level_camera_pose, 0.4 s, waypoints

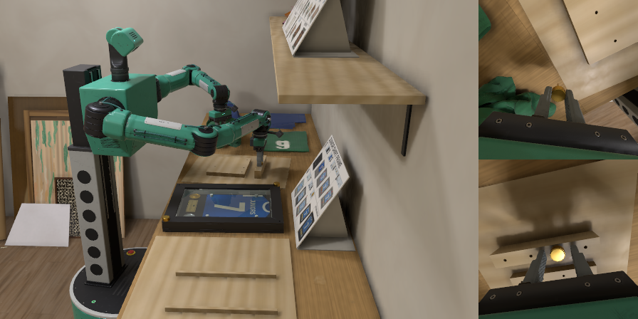R 90 772 1962, 0 100 0, -18 0 -98, 44. L -98 716 2207, -1 100 0, -74 -1 -67, 24. Base. Camera 831, 0 36 93, 100 1 0
R522693740500600500482500402044 L476679802499600500426499433024 B500500500

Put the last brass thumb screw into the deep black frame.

R522693740500600500482500402004 L476679802499600500426499433000
